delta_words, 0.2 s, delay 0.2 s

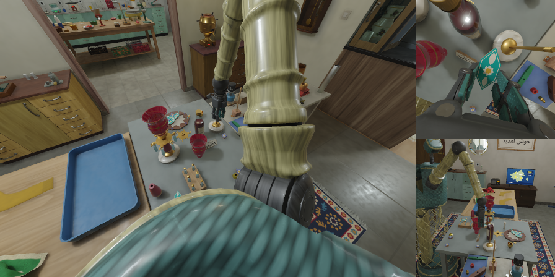R 68 595 704, 1 100 0, 73 -1 69, 40. Base. Head -48 49. Camera 817, 0 76 65, 100 0 0

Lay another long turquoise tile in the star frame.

R left 64 up 33 away 75 ccw 15 close 10 B500500500
